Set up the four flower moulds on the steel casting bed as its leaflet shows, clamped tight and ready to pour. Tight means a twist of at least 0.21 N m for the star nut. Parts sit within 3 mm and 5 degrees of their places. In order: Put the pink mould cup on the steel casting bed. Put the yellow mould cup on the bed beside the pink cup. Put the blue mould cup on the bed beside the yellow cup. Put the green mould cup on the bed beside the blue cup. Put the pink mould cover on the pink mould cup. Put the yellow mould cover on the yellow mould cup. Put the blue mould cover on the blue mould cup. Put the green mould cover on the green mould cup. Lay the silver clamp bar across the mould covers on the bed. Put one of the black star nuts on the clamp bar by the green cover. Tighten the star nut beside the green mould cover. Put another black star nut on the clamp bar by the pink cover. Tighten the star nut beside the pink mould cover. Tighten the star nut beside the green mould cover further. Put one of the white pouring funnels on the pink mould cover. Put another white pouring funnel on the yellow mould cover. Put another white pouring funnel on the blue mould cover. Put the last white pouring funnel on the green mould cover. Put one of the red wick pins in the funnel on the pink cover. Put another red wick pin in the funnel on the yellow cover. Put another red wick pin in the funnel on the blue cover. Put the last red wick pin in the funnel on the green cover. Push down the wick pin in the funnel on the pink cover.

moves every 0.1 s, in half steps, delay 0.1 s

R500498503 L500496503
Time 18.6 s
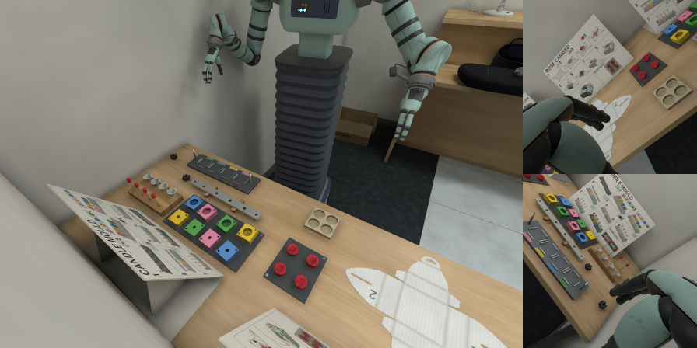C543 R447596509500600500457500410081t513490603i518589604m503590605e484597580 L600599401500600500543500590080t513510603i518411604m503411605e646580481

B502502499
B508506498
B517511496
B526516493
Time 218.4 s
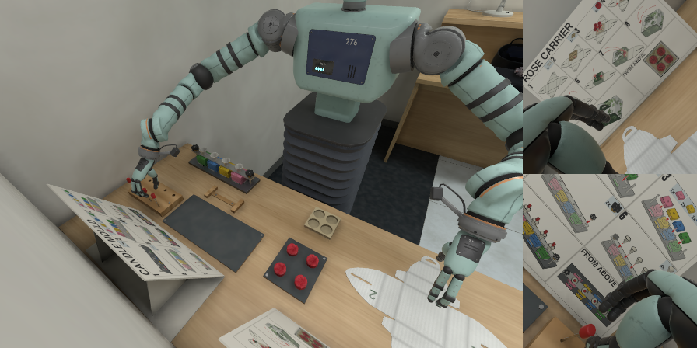C543 R403643385499600500442500419027t513519604i520559606m505560605e443582471 L586624302500600500556500583080t513510603i518411604m503411605e657586365

R499522502
R499520502
R501512503
hold
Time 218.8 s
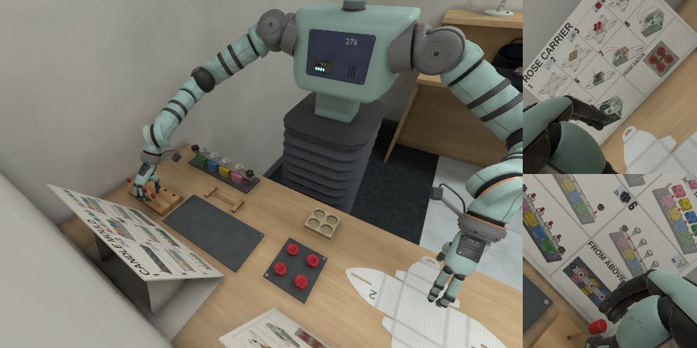C543 R403648385500600500442500419027t513519604i520559606m505560605e444584470 L586624302500600500556500583080t513510603i518411604m503411605e657586365

hold
Rt500502500i500496500m500497500
Rt500507500i500494500m500492500
Rt500510500i500494500m500490500
Rt500507500i500494500m500495500
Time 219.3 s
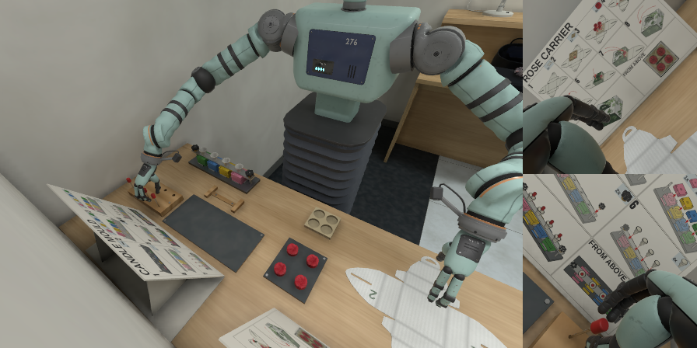C543 R403648385499600500442500419019t513523604i520555606m505555605e444584470 L586624302500600500556500583080t513510603i518411604m503411605e657586365

Ri500494500m500496500
Rt500499500i500498500m500499500
Rt500504499i500497499m500496499
Rt501509497i499495498m500495498
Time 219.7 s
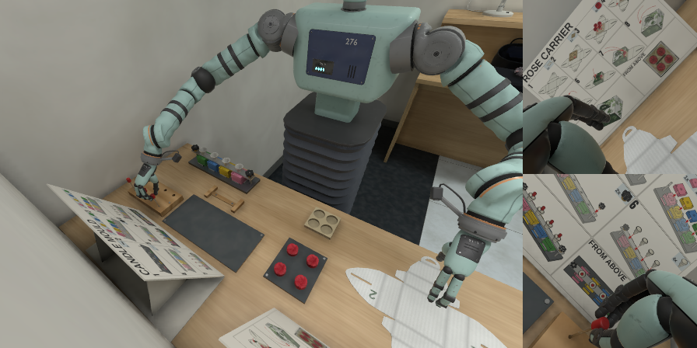C543 R403648385499600500442500419010t513527604i520550606m505550605e444584470 L586624302500600500556500583080t513510603i518411604m503411605e657586365

R502494501t501511497i499494498m500494498
R502486501
R503472502
R513452506499498497500
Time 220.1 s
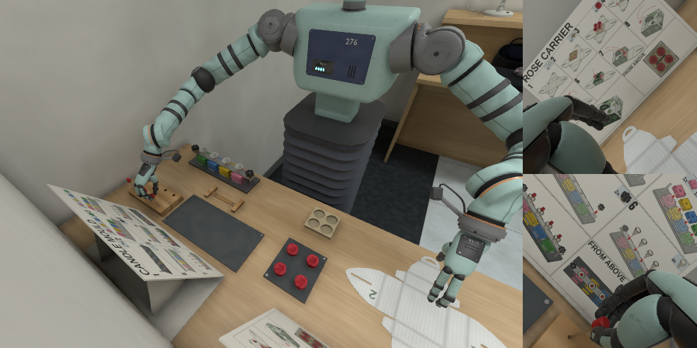C543 R403646385499600500442500419006t513530604i520549605m506547605e443583471 L586624302500600500556500583080t513510603i518411604m503411605e657586365

R524440514501492498500
R550448529500484500500t501507497m500497498
R574464540497476501500t501509497
R587476547498472499500
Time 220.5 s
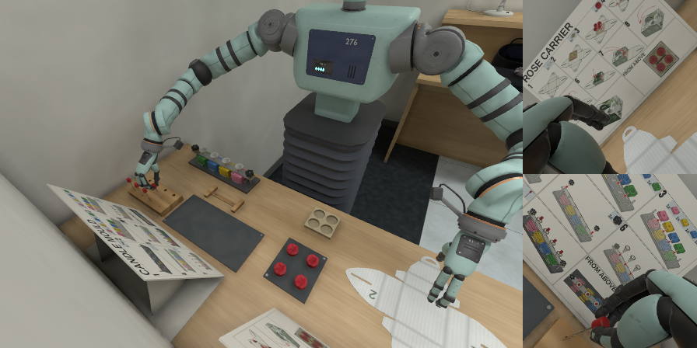C543 R411636389499600499449499414006t513530604i520549605m506547605e441578482 L586624302500600500556500583080t513510603i518411604m503411605e657586365

R590482549498472499500
R592486550498470499500m499496499
R593486548499470497500
R593486548499470497500
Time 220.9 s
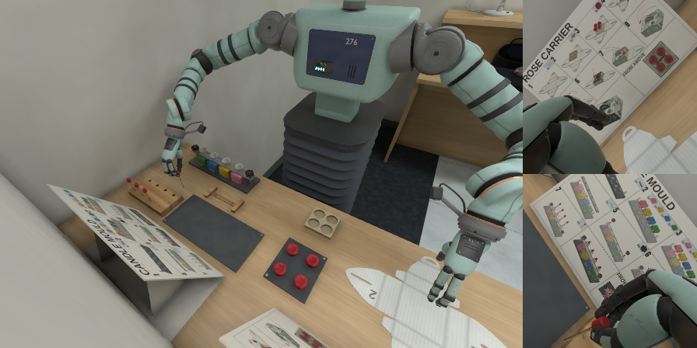C543 R430632399499600498469497405006t513530604i520549605m505547605e441573496 L586624302500600500556500583080t513510603i518411604m503411605e657586365

R593486548499470497500
R593486548499470497500
R592486550498470499500
R593486551498470499500
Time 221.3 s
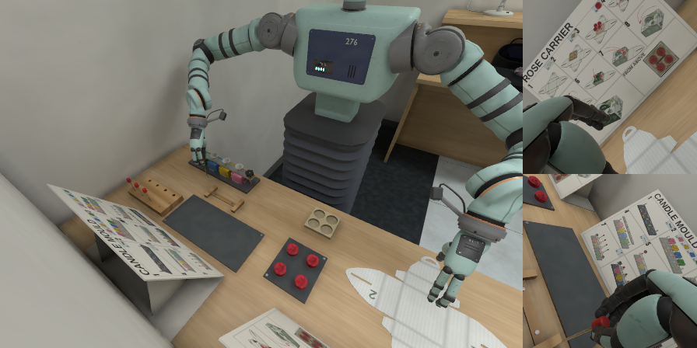C543 R450629409500600497490496401005t513530604i520549605m505547605e443567506 L586624302500600500556500583080t513510603i518411604m503411605e657586365

R593486548498470499500
R582486543500472500500
R569490537501478498500
R548498525499484497500
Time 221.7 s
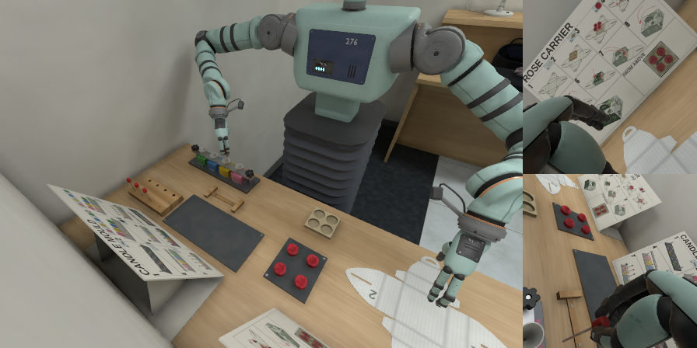C543 R469627419499600496511496401005t513530604i520549605m505547605e444562511 L586624302500600500556500583080t513510603i518411604m503411605e657586365

R527504514
R512502508500496500500t500508498i499494498
R505500503501498498500
hold
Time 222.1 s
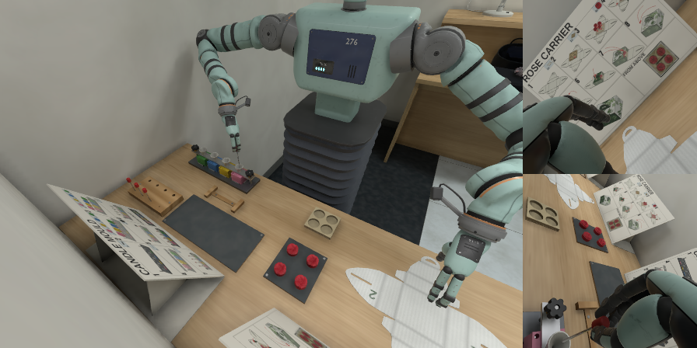C543 R474627422500600495516495401005t513530604i520549605m505547605e445563512 L586624302500600500556500583080t513510603i518411604m503411605e657586365

hold
R501506503498500503500t500506498i499495498m500498499
R499516504494500506500t500504499i499497499m500499500
R501524503495500504500t500503499
